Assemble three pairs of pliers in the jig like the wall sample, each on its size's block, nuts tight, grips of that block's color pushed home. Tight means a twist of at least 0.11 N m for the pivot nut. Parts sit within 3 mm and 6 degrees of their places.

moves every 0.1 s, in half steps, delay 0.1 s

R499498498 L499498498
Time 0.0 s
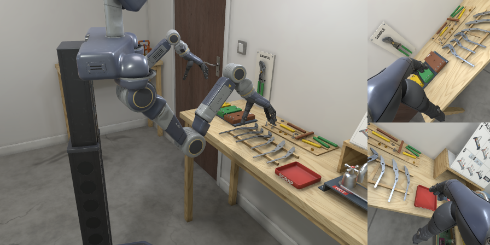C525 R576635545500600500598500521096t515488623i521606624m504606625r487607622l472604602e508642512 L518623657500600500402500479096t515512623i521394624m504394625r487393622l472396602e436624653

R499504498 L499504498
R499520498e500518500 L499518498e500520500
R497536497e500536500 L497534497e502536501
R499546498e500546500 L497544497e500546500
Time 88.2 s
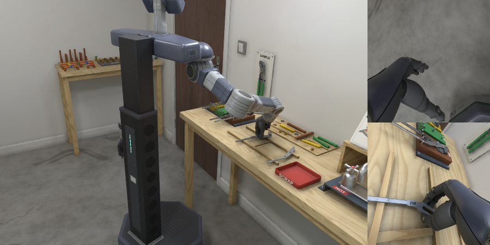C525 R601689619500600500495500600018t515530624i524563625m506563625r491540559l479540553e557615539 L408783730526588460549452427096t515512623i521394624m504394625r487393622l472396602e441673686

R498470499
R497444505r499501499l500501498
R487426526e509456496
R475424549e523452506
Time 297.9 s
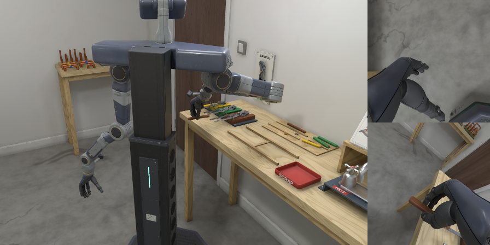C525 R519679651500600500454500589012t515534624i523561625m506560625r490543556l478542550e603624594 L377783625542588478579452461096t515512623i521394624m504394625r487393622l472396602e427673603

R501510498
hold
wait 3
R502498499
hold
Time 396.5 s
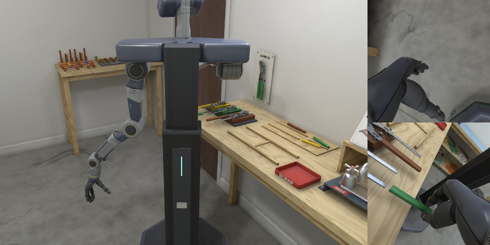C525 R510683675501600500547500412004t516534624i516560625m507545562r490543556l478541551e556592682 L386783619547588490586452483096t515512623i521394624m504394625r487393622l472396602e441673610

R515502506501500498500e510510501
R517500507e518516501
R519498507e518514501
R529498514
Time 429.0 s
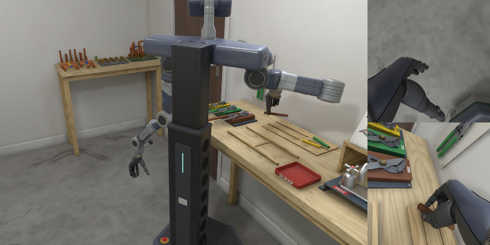C525 R615670654500600500501500600004t515534625i516560625m507545562r490543556l478542550e653603560 L438783673536588468567452443096t515512623i521394624m504394625r487393622l472396602e481673638

R450500495500424500500
R451500497501426502500e505478535
R453498498501426502500
R452498495502424501500
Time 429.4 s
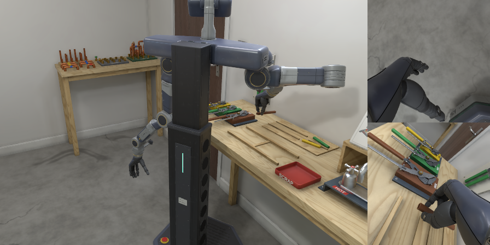C525 R604670653500600500447500585004t515534625i516560625m507545562r490543556l478542550e654597567 L438783673536588468567452443096t515512623i521394624m504394625r487393622l472396602e481673638

R452500494500422500500
R452500494500422500500e502540563
R452498495500424500500e499530574
R452498495500424500500e495524581
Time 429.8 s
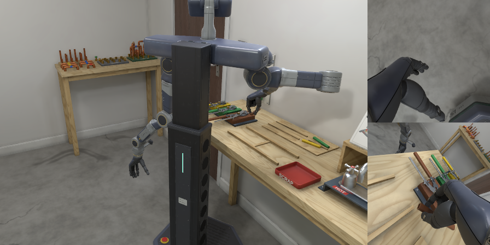C525 R593670652500600500407500536004t515534625i516560625m507545562r490543556l478542550e655605580 L438783673536588468567452443096t515512623i521394624m504394625r487393622l472396602e481673638

R454500494500424500500e489518588
R454500494500424500500e484512593
R452500494500426500500e476508597
R452500494500426500500e470502598
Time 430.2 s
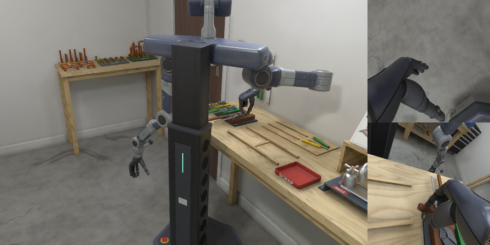C525 R584670652500600500401500486004t515534625i516560625m507545562r490543556l478542550e652608600 L438783673536588468567452443096t515512623i521394624m504394625r487393622l472396602e481673639

R452498495500424500500e461500599
R452498495500424500500e454500597
R450500493500426500500e447500591
R450500493500426500500e440498588
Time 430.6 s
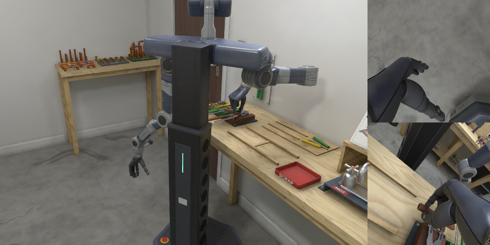C525 R573670651500600499424500435004t515534625i516560625m507545562r490543556l478542550e642608621 L438783673536588468567452443096t515512623i521394624m504394625r487393622l472396602e481673638

R448500494500426500500e427496588
R446500494500426500500e423494581
R444498493502426501500e417496573
R444500493502424501500e410492567
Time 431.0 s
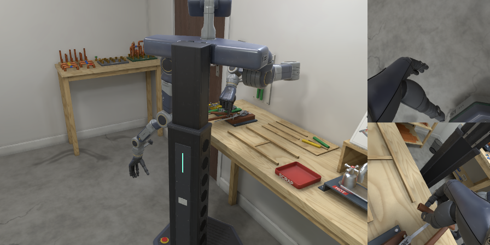C525 R562670650500600499471500404004t515534625i516560625m507545562r490543556l478542550e626607639 L438783673536588468567452443096t515512623i521394624m504394625r487393622l472396602e481673638

R438502492500424500500t503513496e399494562
R436506491500426500500e395498553
R430516490500432500500e391488544
R432526490500440500500e389480535
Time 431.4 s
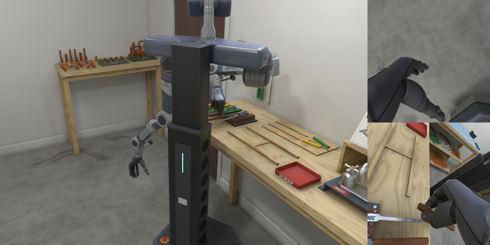C525 R548671649500600500527500404004t516534625i516560625m507545562r490543556l478542550e603606651 L438783673536588468567452443096t515512623i521394624m504394625r487393622l472396602e481673638

R450536493502464501500e421500518
R472540495502488501500e459518506
R491526496e487512501
hold
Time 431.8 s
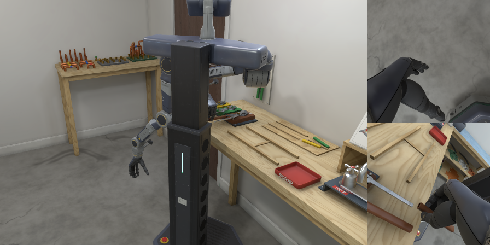C525 R538679648501600500548500412004t516534625i516560625m507545562r490543556l478542550e591607654 L438783673536588468567452443096t515512623i521394624m504394625r487393622l472396602e482673638

hold
Rt501512496
hold
hold
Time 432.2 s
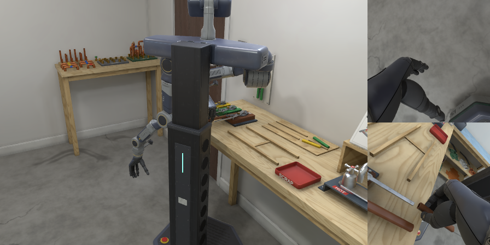C525 R538679648500600500547500412004t516534625i516560625m507545562r490543556l478542550e592606654 L438783673536588468567452443096t515512623i521394624m504394625r487393622l472396602e482673638

hold
R503500497
hold
hold
hold
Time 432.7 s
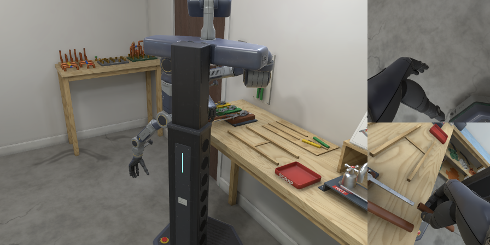C525 R539679648500600500547500412004t515534625i516560625m507545562r490543556l478542550e592607654 L438783673536588468567452443096t515512623i521394624m504394625r487393622l472396602e482673638

R499504496499498502500
R500512494499496502500
R505514495499494502500
R508512500499494502500
R512506503499496502500
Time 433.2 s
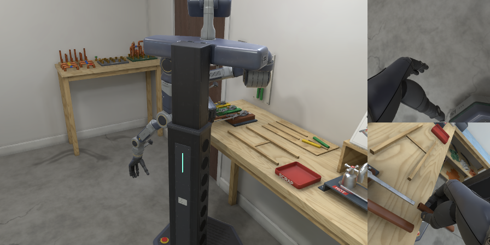C525 R539682648499600499550500413004t515534625i516560625m507545562r490543556l478542550e592608653 L438783673536588468567452443096t515512623i521394624m504394625r487393622l472396602e482673638

R514502504
R515500504500498500500
R519498507
R527498513
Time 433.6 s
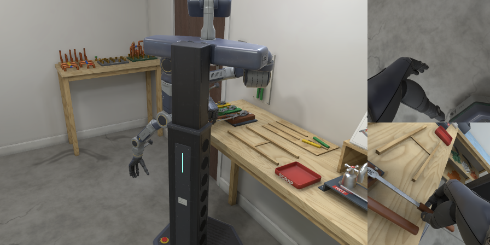C525 R542682649499600499552500414004t515534625i516560625m507545562r490543556l478542550e595608653 L438783673536588468567452443096t515512623i521394624m504394625r487393622l472396602e482673638

R538500520e528488495
R548500523
R553500526
R555500527
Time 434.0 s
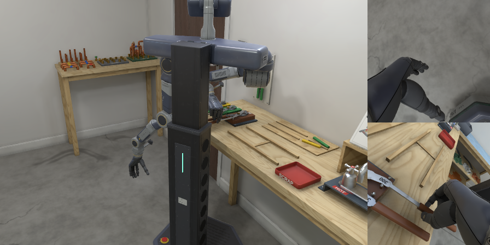C525 R550682654498600499552500414004t515534625i516559625m507545562r490543556l478542550e601606651 L438783673536588468567452443096t515512623i521394624m504394625r487393622l472396602e481673638

R553500526
R548500523e522490494
R539500518
R524500511
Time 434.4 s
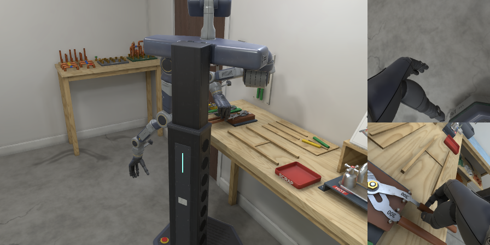C525 R562682660498600499552500414004t515534625i516559625m507545562r490543556l478542550e607605649 L438783673536588468567452443096t515512623i521394624m504394625r487393622l472396602e481672639

Rt500512496i502488496
hold
hold
Rt500506498i501494498
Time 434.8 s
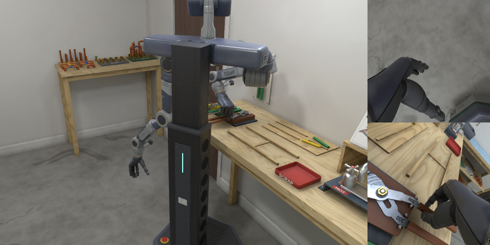C525 R563682661499600499552500414004t515533624i516559625m507545562r490543556l478542550e608605649 L438783673536588468567452443096t515512623i521394624m504394625r487393622l472396602e481672639

Rt501500500i499500500
Rt500499500i500502500
Rt500497500i500503500
Rt500496500i500504500
hold
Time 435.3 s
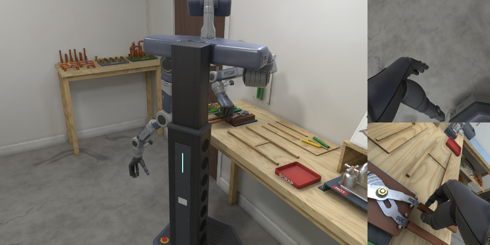C525 R563682661499600499552500414009t515530624i516563625m507545562r490543556l478542550e608605649 L438783673536588468567452443096t515512623i521394624m504394625r487393622l472396602e481672639

Rm500500502r500499502l500499501
Rm500498507r500498506l501498505
R483498487m500499505r500499504l500498504
R450498470500502500500m500499507r500497505l501499506
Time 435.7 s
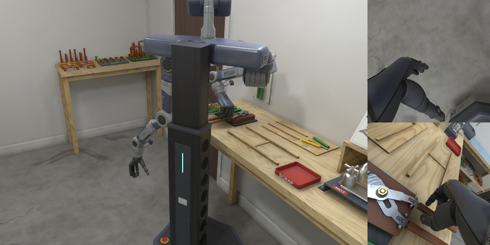C525 R562682660499600499552500414011t515528625i515565626m507544567r490541560l478540554e607605649 L438783673536588468567452443096t515512623i521394624m504394625r487393622l472396602e481672639

R423500455501504498500m500500505r500498504e453510514
R412500448501506498500m500500505l501500504e442510516
R416498451r500500502l500500502e441510513
R423498455502504501500m500500502r500500502e444512510
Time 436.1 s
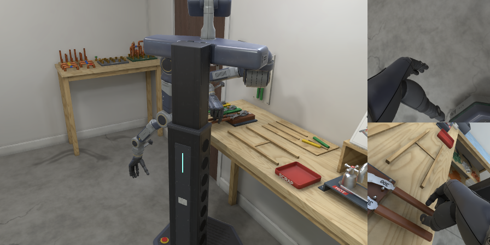C525 R544682651500600499549499413011t515528625i515565626m507544573r490539564l479539559e595607653 L438783673536588468567452443096t515512623i521394624m504394625r487393622l472396602e481673638

R445500467t500506500i500495500r500501502l500500501e459508506
R473500485500502500500
R492500498i500494500
R499502504t500505500i501494500
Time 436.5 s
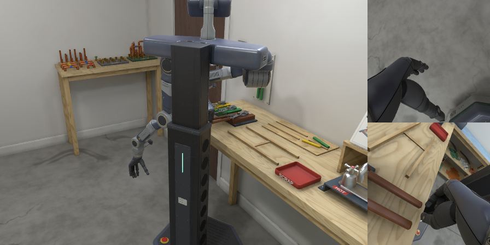C525 R536682647500600500547500412003t515533625i516560626m507543574r490540566l478539560e589609654 L438783673536588468567452443096t515512623i521394624m504394625r487393622l472396602e482673638

Rt500505500i501494500
R504500501t500505500i501494500
Rt500505500i501494500
R506498500t499505500
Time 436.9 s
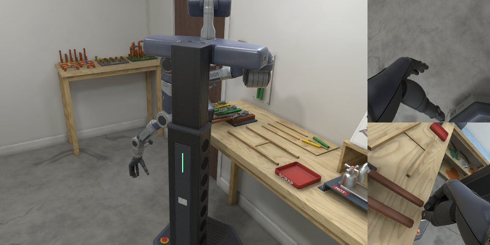C525 R536683648500600500547500412000t515539625i517554626m507543574r490540566l478539560e589609654 L438783673536588468567452443096t515512623i521394624m504394625r487393622l472396602e482673638

R508498502t500505498i501494498
R512500503t502518493i503482493m500500498r500500498l501500498
R511500505t503522491i504478490m500500497r500500497l501500497
R513500506t501512496i502487495m500500497r500500497
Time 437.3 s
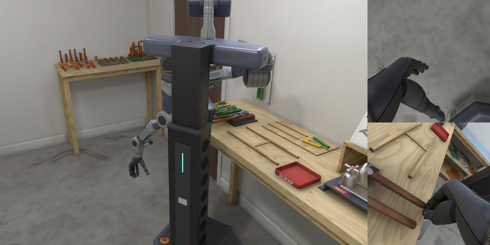C525 R538683649500600500548500412000t515542624i517551625m507544572r490540564l479540557e591609653 L438783673536588468567452443096t515512623i521394624m504394625r487393622l472396602e482673638

R514500508t501512496m500500497r500500497l501500497
R520500509t504526488i506473486m500500497r500500497
R524500512t506537479i509462476m500500497r500500497l500500498
R527500515t506536479m500500497r500500497l500500498
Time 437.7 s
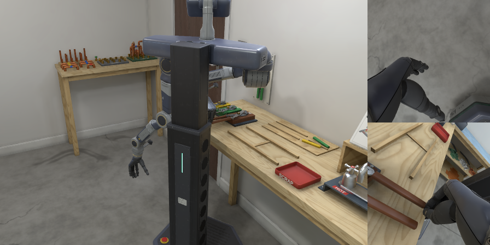C525 R539682649499600499548500412000t513545623i516552626m507544568r490540560l479540555e593609653 L438783672536588468567452443096t515512623i521394624m504394625r487393622l472396602e482673638

R532502519m500500497l500500498
R536502522t508533480m500500497r500501497l500501498
R539502525m500500497l500501498
R541502525
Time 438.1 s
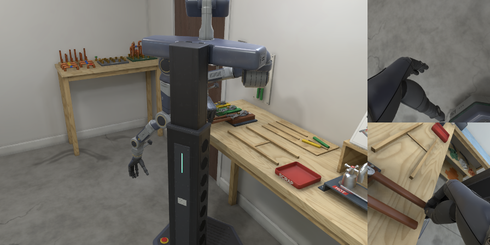C525 R539682649498600499548500412000t512546622i516552626m507544565r491541558l479540553e594609653 L438783672536588468567452443096t515512623i521394624m504394625r487393622l472396602e482673638

R543504526t508532481m500501498r499501499l500501499
Rl500501499
R509502504499500502500t508531482i508462477r499501499
Rt508530482r500502499
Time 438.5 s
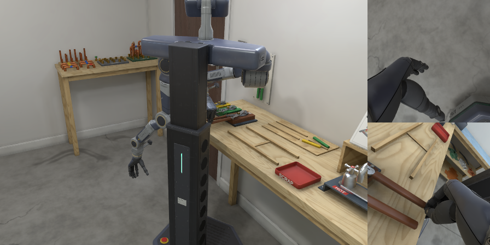C525 R538682649497600499547500412000t511546622i516552626m507545563r490541557l478542551e594610653 L438783672536588468567452443096t515512623i521394624m504394625r487393622l472396602e482673638

Rt508529482i509464478
Ri509465479
R513500507t508529481i509465478
R513500507t508529480i510465477
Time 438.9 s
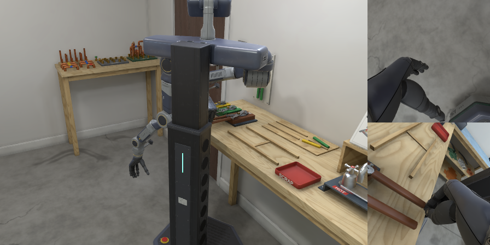C525 R538682649496600498547500412000t510546622i517551625m507545563r490543556l478542551e594610653 L438783673536588468567452443096t515512623i521394624m504394625r487393622l472396602e482673638

R511500505i510466478
R509500504t508528481
R507500504t509524483i510471480
R505500505t508516489i507483487
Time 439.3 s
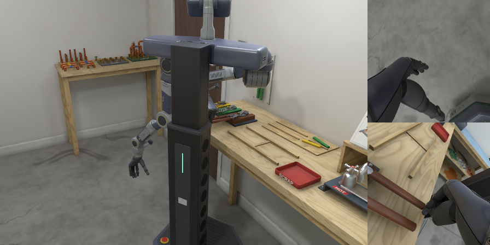C525 R538683648496600498548500412000t509557614i520536618m507546562r490543556l478542551e594610653 L438783673536588468567452443096t515512623i521394624m504394625r487393622l472396602e482673638

R503500505t507513491i507485488e493492502
R502498501t506512493i506490492
R492498492501500496500t505505499i505499499m500500498r500501498l500501498
R477500484504500493500t502475511i500525512m500498512r500497510l501497509
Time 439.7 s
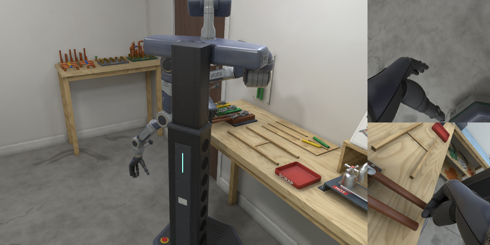C525 R538682649497600498547500412000t510558613i521531614m506546562r490543556l478542551e592609653 L439783673536588468567452443096t515512623i521394624m504394625r487393622l472396602e481673638

R475488483504500493500t501474511l501497509
R486468490i501523510m500498511
R499452498t502485505e503472503
R502446499t501494501i500503501e505466503
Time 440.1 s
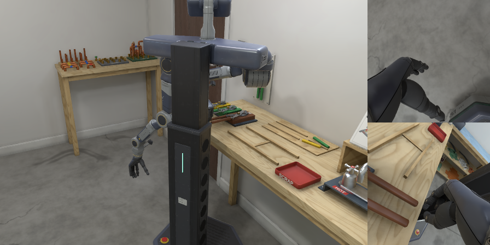C525 R535677647501600500547500412001t511533624i521555625m506543574r490540566l479539560e589606654 L438783673536588468567452443096t515512623i521394624m504394625r487393622l472396602e481673638

R503456497t501494500i498503500
R501478496t503511495i500488494m500500499r500500499l500500499
Rt505527489i503474486m500500497r500500497l500500497
Rt506536482i505467479l501500497
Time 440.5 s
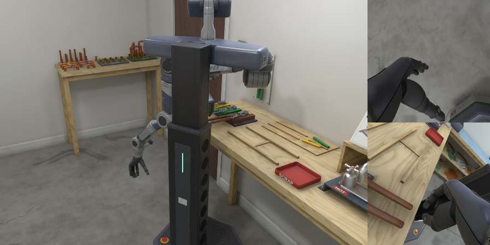C525 R535671647501600500547500412000t513539621i520547621m506544573r490540565l479539559e590603654 L438783673536588468567452443096t515512623i521394624m504394625r487393622l472396602e482673638

Rt504524488i504479487m500500497r500500497
Rt506515494i505489494m500500497r500500497l501501497
Rt504495503i500509505m500500497
Rt503488506i499515509m500500497r500500497
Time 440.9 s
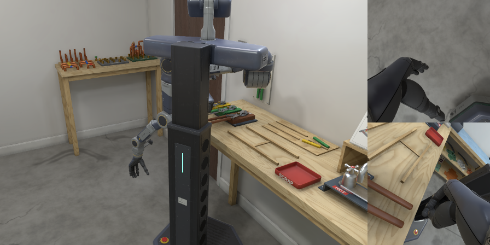C525 R535671647501600500547500412000t509549617i520536615m506544569r490540561l479540555e590603654 L438783673536588468567452443096t515512623i521394624m504394625r487393622l472396602e482673638

Rt500485506i500517509m500500498l500500498
Rt499484505i500522510m500499501
Rt498474507i501535510m499498518
Rt502464505i503539506m498520547r500500502l500500501
